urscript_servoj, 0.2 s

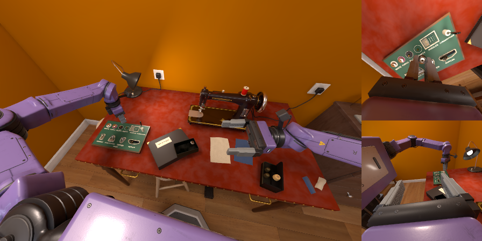R joints 138 54 26 121 49 -68 73, 382 -71 332, -21 97 -7, 98 22 1, 94. L joints 115 71 47 89 74 86 -50, 496 466 119, -1 0 -100, -63 -78 1, 19. Torso joints 732. Base. Camera 123 20 693, 61 16 -78, 26 -97 0
servoj([2.4044, 0.9373, 0.4572, 2.1122, 0.8505, -1.1782, 1.2807]) # right
rq_move(0) # right
servoj([2.0130, 1.2416, 0.8246, 1.5578, 1.2933, 1.4957, -0.8757]) # left
rq_move(203) # left
set_torso([0.732])
set_base([0.000, 0.000, 0.0000])

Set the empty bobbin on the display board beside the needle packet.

servoj([2.4044, 0.9378, 0.4567, 2.1118, 0.8504, -1.1795, 1.2812]) # right
servoj([1.8972, 1.2092, 0.8180, 1.4824, 1.3453, 1.3534, -0.9126]) # left
rq_move(219) # left
set_base([0.000, 0.000, 0.0001])
